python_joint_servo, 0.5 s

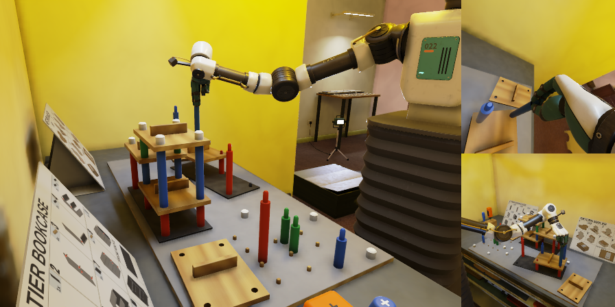R joints 45 49 52 -10 -102 80, 363 -739 275, -4 -7 -100, -49 -87 8, 1, tips 16 39 124, 24 56 126, 6 54 125, -10 43 56, -22 42 51. Torso joints 447. Base. Camera 1035 330 450, -59 -75 -30, -78 62 1
arm.servo_j([0.782, 0.850, 0.913, -0.166, -1.780, 1.400])
arm.gripper.move(0.001)
arm.move_thumb(0.016, 0.039, 0.124)
arm.move_index(0.024, 0.056, 0.126)
arm.move_middle(0.006, 0.054, 0.125)
arm.move_ring(-0.010, 0.043, 0.056)
arm.move_little(-0.022, 0.042, 0.051)
torso.move(0.447)
base.move(0.000, 0.000, 0.000)

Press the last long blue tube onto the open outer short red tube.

arm.servo_j([0.756, 0.846, 0.913, -0.153, -1.766, 1.421])
arm.gripper.move(0.000)
arm.move_thumb(0.016, 0.053, 0.119)
arm.move_index(0.022, 0.047, 0.122)
arm.move_middle(0.005, 0.047, 0.122)
arm.move_ring(-0.011, 0.042, 0.056)
arm.move_little(-0.021, 0.041, 0.051)
